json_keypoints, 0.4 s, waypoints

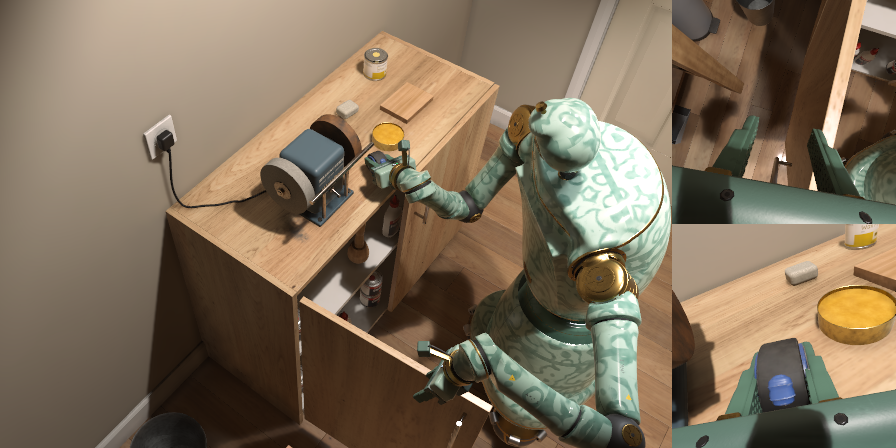R 525 -332 390, 35 -86 -37, -93 -37 0, 32. L 533 340 392, 34 -19 -92, -64 -76 -8, 50. Camera 833 913 1715, -10 -61 -78, -99 14 2
{"right": {"points": [483.5, -228.2, 433.7, 549.4, -322.0, 389.7, 501.3, -341.4, 389.6]}, "left": {"points": [492.0, 362.5, 502.3, 510.9, 313.0, 389.1, 555.7, 366.2, 394.8]}}

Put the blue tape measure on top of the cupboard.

{"right": {"points": [484.0, -228.1, 430.2, 564.7, -315.8, 386.2, 487.0, -347.3, 386.1]}, "left": {"points": [492.1, 362.3, 502.5, 511.0, 312.8, 389.3, 555.8, 366.1, 395.0]}}
